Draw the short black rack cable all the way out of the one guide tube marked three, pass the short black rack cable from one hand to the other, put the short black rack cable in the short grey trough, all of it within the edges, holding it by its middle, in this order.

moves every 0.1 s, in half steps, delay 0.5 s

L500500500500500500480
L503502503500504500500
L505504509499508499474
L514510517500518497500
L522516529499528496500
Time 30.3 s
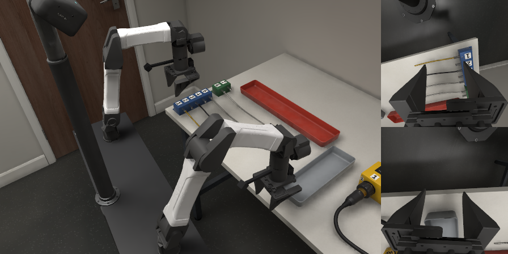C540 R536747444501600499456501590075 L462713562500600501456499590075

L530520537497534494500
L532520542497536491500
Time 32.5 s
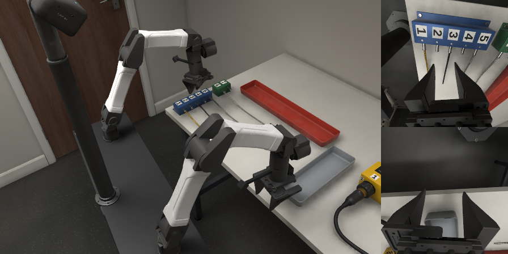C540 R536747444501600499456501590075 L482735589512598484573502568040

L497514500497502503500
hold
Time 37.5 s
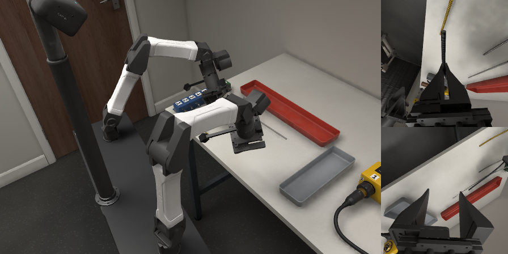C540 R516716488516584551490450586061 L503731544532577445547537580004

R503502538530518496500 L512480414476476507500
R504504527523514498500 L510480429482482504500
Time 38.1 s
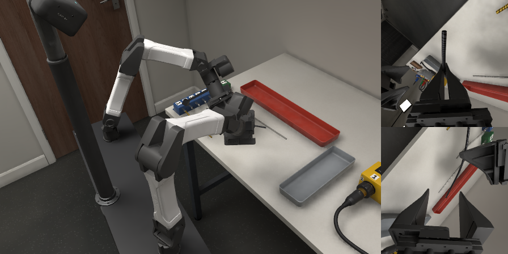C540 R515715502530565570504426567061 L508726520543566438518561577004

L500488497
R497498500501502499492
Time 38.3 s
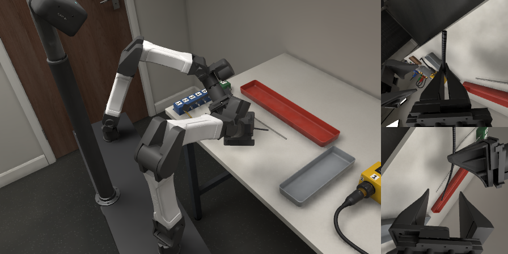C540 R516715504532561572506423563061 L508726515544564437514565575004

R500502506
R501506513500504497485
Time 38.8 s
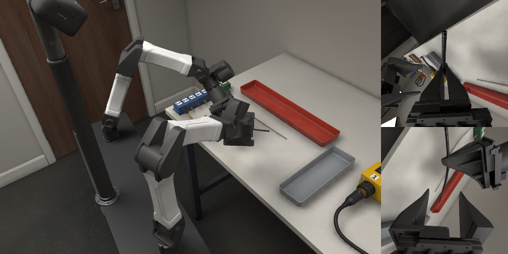C540 R516715505533560573506421562061 L509726514545563437513566574004

R515534541500516497493
R516532540500512497500
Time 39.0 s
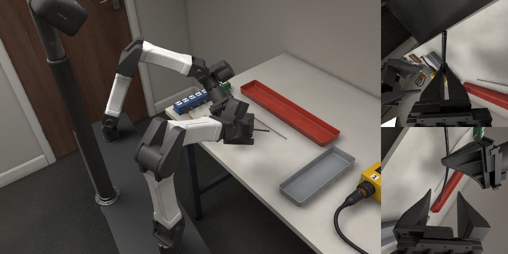C540 R516715506534559573506421561046 L509726514545563437513566574004

R516528540503510497497
R518520539503508497500
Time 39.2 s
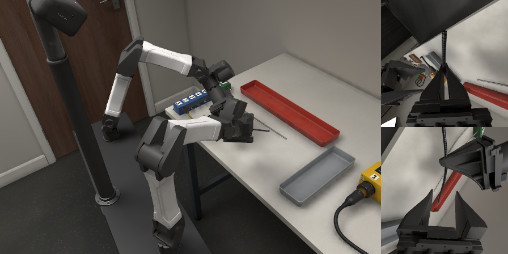C540 R517717509537559572507421561040 L509726514545563437513566574004

R518514533
R515508527
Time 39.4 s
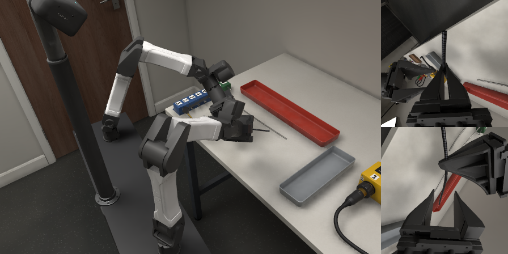C540 R518721512542558570510421561033 L509726514545563437513566574004

R509506519
hold
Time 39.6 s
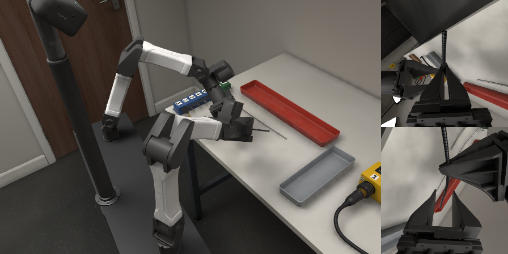C540 R520724515545558568511421560030 L509726514545563437513566574004

R504500510
hold
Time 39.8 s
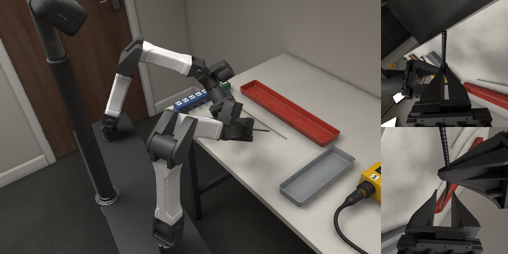C540 R521726518546558567512421560030 L509726514545563437513566574004

hold
R503498506501502499470
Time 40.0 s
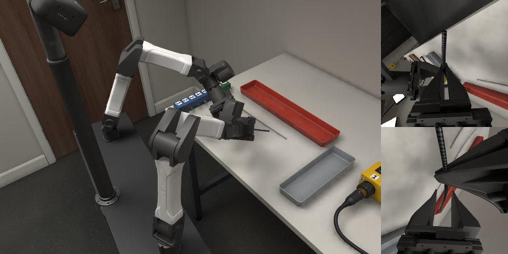C540 R522727519546558568512421560030 L509726514545563437513566574004

hold
R501500507
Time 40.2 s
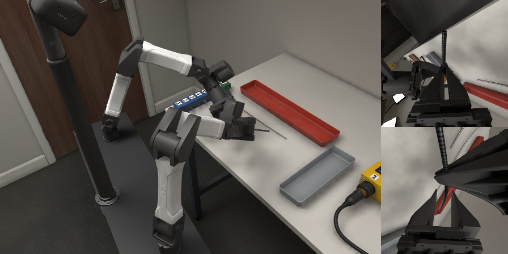C540 R522727520546558567512421560030 L509726514545563437513566574004

hold
hold
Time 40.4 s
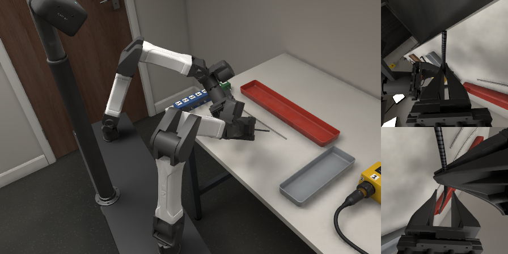C540 R522727520546558568512421560030 L509726514545563437513566574004

hold
L500488497499500496518
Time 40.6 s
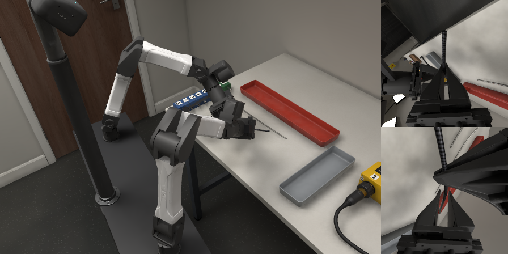C540 R522727520546558567511421560004 L509726514545563437513566574004

hold
hold
hold
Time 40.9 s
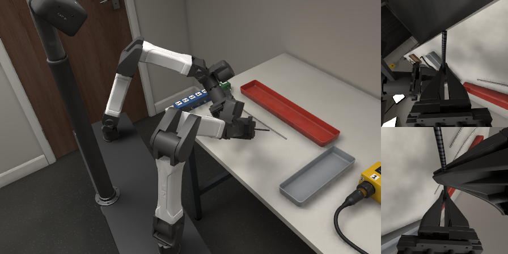C540 R522727520546558567511421560004 L509726514545563437513566574004

L499486499500500497513
L497484500
L493476507
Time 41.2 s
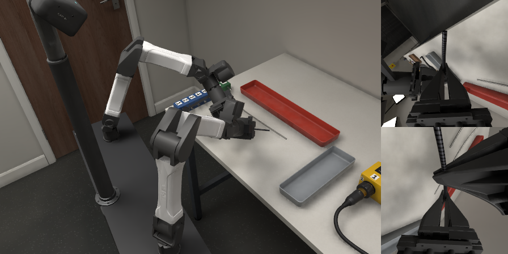C540 R522727520546558567511421560004 L509726514545563437513566574022

R503500506500500500500 L487468515
R511500500499498499500 L477456528500500497506
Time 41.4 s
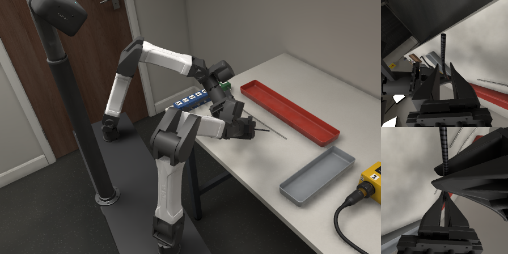C540 R522727520546558567511421560004 L509726514545563437513566574022

R524500493493494496500 L469442543
R544500483486488491500 L466430552499500496526
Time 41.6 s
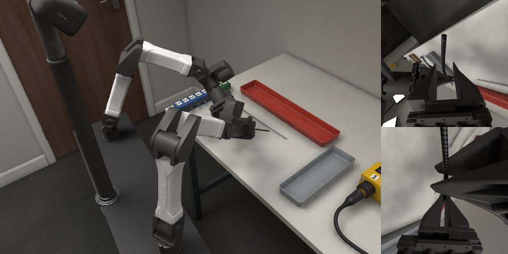C540 R522727520546558567511421560004 L509726514545563437513566574035

R569500470479484487500 L468424550
R584500461475480485500 L469426543499502496511
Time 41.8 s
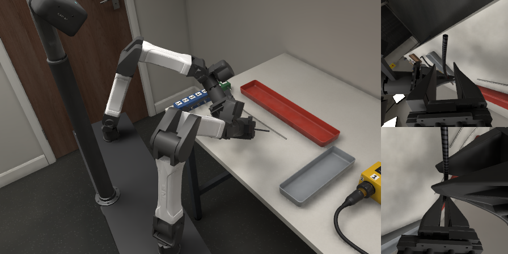C540 R522727520546558567512421560004 L508724515545563437513565575035

R590500458472478485500 L471430539
R589504457471478484500 L477442531499500496500
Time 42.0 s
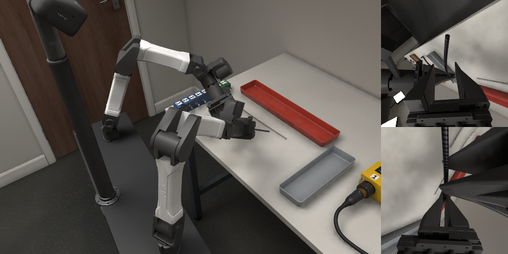C540 R523727519546558567511422561004 L505721518545563437512565575041

R586508457469476485500 L485458519
R586514454469476485500 L491470511
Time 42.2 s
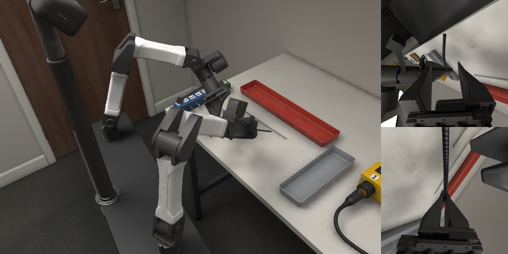C540 R527728517544561566505425566004 L502716523545563437512566575067

R587516455471476487500
R587520452471476487500
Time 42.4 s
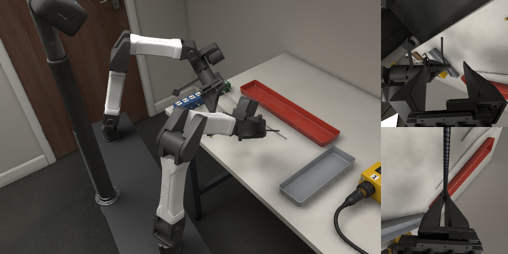C540 R535728513543565563496432573004 L499710527545563437512566574075

R587522452469476485500
R586524454469476485500
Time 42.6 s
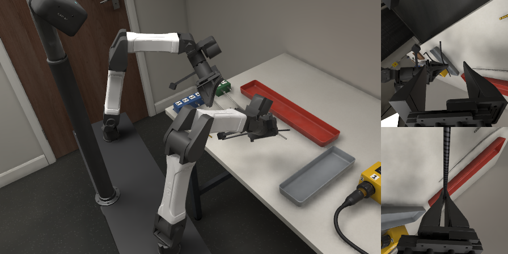C540 R544728508543569559487440579004 L497706530545563437512566574075

R584524455471478487500
R570524461476482490500
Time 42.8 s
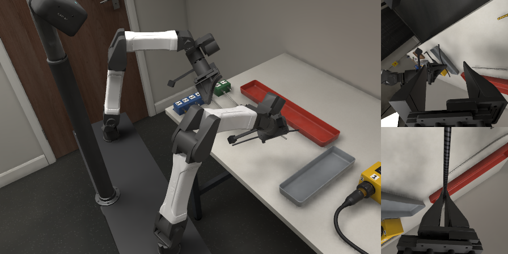C540 R552729504542572555477450583004 L496705531545563437512566574075

R552520467482488493500
R532516478487492495500
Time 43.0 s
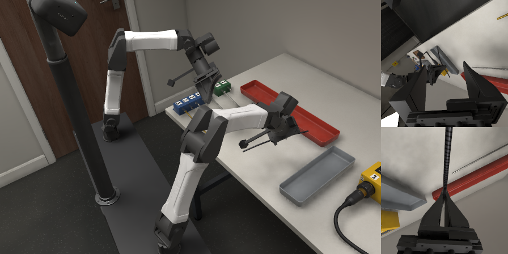C540 R560731499541576551468460586004 L496705531545563437512566574075

R519510488
hold
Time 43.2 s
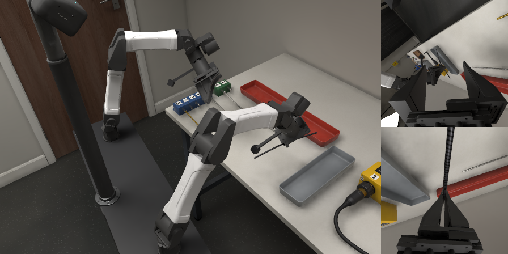C540 R568733495541579546459471586004 L496705531545563437512566574075

hold
R506508494
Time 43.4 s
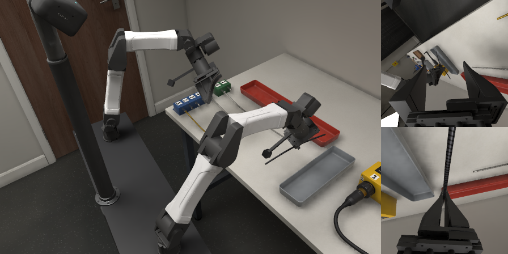C540 R575735491542580543453479586004 L496705531545563437512566574075

R512510489494498500500
R520514481490494496500
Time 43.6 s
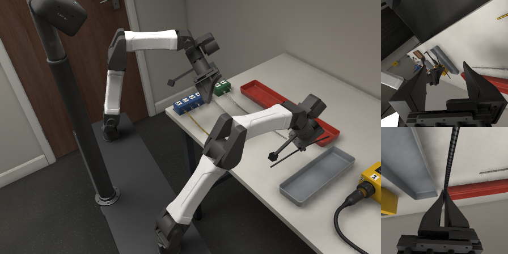C540 R577735490542581541450482585004 L496705531545563437512566574075

R533518468486488491500
R542522457483482488500
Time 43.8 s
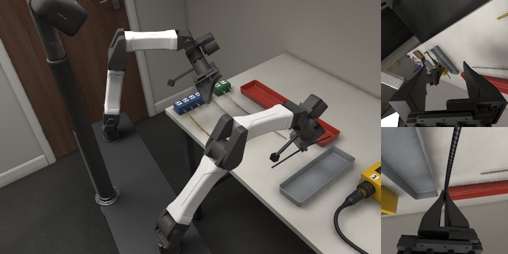C540 R577735490542581541450482585004 L496705531545563437512566574075

R548528454482480487500
R545534457482482490500
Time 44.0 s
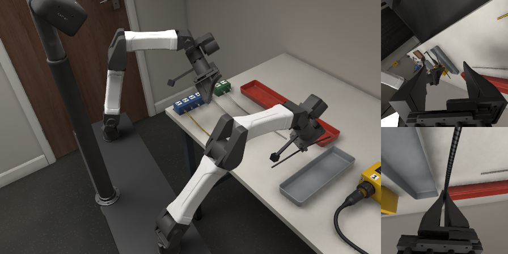C540 R578736489542581541450483585004 L496705531545563437512566574075

R538544467485488493500
R527552477489494497500
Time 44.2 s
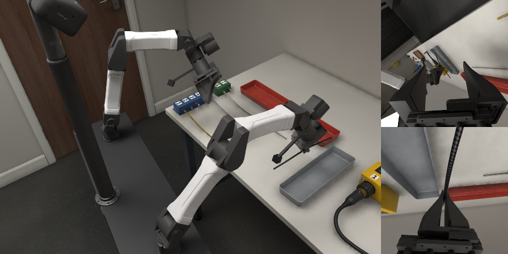C540 R580737487542582539446488583004 L496705531545563437512566574075

R516558485491498503500
R512558492
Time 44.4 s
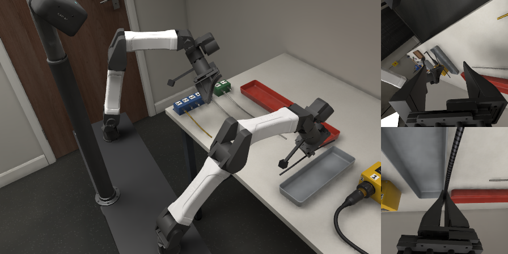C540 R584739482543582537440495580004 L496705531545563437512566574075

R509550495494500503500
R507540493496500501500
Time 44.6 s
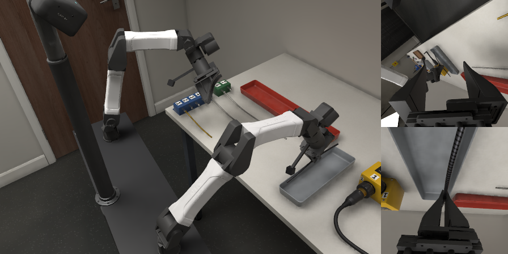C540 R588743479543583535436501577004 L496705531545563437512566574075

R507532493
R507524496
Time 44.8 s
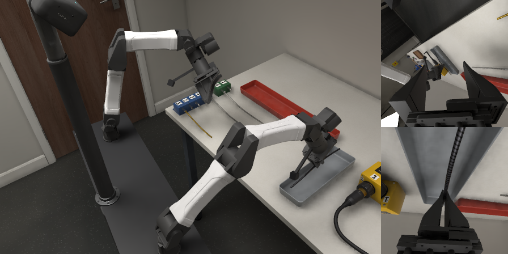C540 R589748478542584533435502576004 L496705531545563437512566574075

hold
hold
